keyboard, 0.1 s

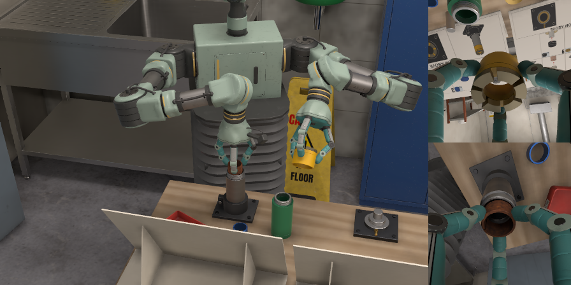R 36 982 1371, 0 100 0, -91 0 -42, 35, tips 0 -27 146, 21 12 146, -21 12 146. L 218 900 1286, -26 66 -71, 96 25 -13, 51, tips 0 32 145, 29 -17 146, -31 -17 146. Camera 1151, -1 55 83, 100 2 0

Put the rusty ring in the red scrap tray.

R> a6 r2 s3 k2 l1 x15 L> x15
